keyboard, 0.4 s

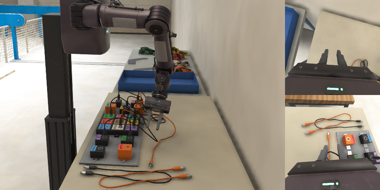R 55 549 1285, -20 78 -60, -98 -17 11, 32. L 169 420 1959, 37 93 4, 12 0 -99, 28. Base. Camera 670, 1 31 95, 100 -2 0

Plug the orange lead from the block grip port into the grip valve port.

R> d2 f62 s37 k8 e1 l7
